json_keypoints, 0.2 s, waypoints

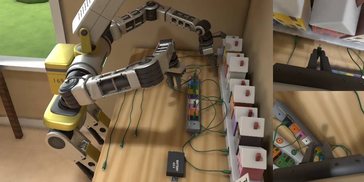R 417 62 112, 23 4 -97, -89 42 -19, 25. L 595 295 95, 35 0 -94, 0 -100 0, 11. Base. Camera 417 -1077 951, -12 78 -61, 99 14 -2
{"right": {"points": [389.4, 56.4, 228.7, 437.2, 52.4, 116.4, 397.4, 71.0, 107.8]}, "left": {"points": [553.7, 294.9, 207.2, 595.2, 279.2, 94.6, 595.2, 310.2, 94.5]}, "base": [0.0, 0.0, 0.000]}

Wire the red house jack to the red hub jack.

{"right": {"points": [386.0, 19.1, 224.2, 423.6, -6.3, 110.9, 381.6, 6.8, 102.8]}, "left": {"points": [553.8, 294.9, 207.3, 595.1, 284.8, 94.7, 595.1, 304.8, 94.7]}, "base": [0.2, 0.1, 0.000]}
